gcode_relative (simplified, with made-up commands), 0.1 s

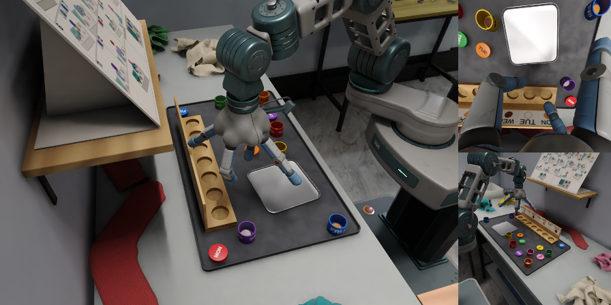R 579 34 122, 0 0 -100, 70 71 0, 56, tips 0 -35 158, 124 0 138, 0 39 158, -124 0 138. Base. Camera 746 526 650, -20 -70 -69, -96 28 -1

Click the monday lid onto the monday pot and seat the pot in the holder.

G91 G1 X13.3 Y19.4 Z-0.5 A0.0 B0.0 C0.0 S49.4
M100 (thumb) 0.0 1.3 0.0
M100 (middle) 0.0 1.0 0.0
